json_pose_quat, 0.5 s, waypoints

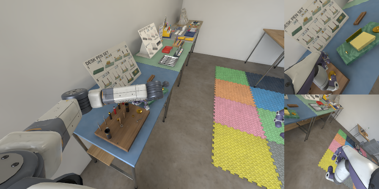R 469 -300 1012, 0 1 -100, 100 1 0, 11, tips 18 28 107, 18 66 108, 6 43 74, -10 41 66, -21 39 59. L 556 211 836, 2 0 -100, -46 -89 -1, 27, tips 17 -18 106, 16 -76 107, 7 -44 74, -10 -40 66, -22 -39 59. Head 22 42. Camera 127 32 1349, 68 28 -67, 38 -92 0
{"right": {"position": [0.469, -0.300, 1.012], "rotation": [0.003, -0.705, -0.709, -0.002], "gripper": 0.011, "thumb": [0.018, 0.028, 0.107], "index": [0.018, 0.066, 0.108], "middle": [0.006, 0.043, 0.074], "ring": [-0.010, 0.041, 0.066], "little": [-0.021, 0.039, 0.059]}, "left": {"position": [0.556, 0.211, 0.836], "rotation": [0.002, -0.971, 0.238, -0.008], "gripper": 0.027, "thumb": [0.017, -0.018, 0.106], "index": [0.016, -0.076, 0.107], "middle": [0.007, -0.044, 0.074], "ring": [-0.010, -0.040, 0.066], "little": [-0.022, -0.039, 0.059]}, "head": [0.391, 0.740]}

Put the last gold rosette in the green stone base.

{"right": {"position": [0.470, -0.300, 1.012], "rotation": [0.003, -0.707, -0.707, -0.001], "gripper": 0.012, "middle": [0.006, 0.044, 0.073]}, "left": {"position": [0.536, 0.218, 0.836], "rotation": [0.000, -0.977, 0.211, 0.000], "gripper": 0.026, "index": [0.016, -0.075, 0.108], "middle": [0.007, -0.043, 0.073], "little": [-0.021, -0.039, 0.058]}, "head": [0.390, 0.740]}
